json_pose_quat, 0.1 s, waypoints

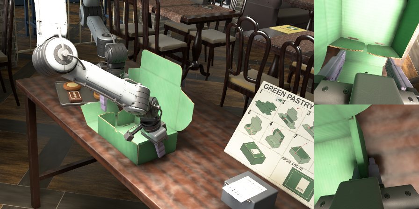R 399 -181 804, 26 25 -93, 70 -72 0, 14. L 202 -10 886, 3 3 -100, -71 -71 -4, 94. Base. Camera 441 -1364 1545, -5 90 -43, 99 10 9
{"right": {"position": [0.399, -0.181, 0.804], "rotation": [0.069, -0.911, -0.369, -0.173], "gripper": 0.014}, "left": {"position": [0.202, -0.010, 0.886], "rotation": [0.017, -0.924, 0.383, -0.008], "gripper": 0.094}, "base": [0.000, 0.000, 0.000]}

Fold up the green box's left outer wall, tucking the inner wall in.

{"right": {"position": [0.400, -0.177, 0.798], "rotation": [0.074, -0.908, -0.373, -0.176], "gripper": 0.009}, "left": {"position": [0.194, -0.003, 0.897], "rotation": [0.050, -0.926, 0.374, -0.021], "gripper": 0.071}, "base": [0.000, 0.000, -0.001]}
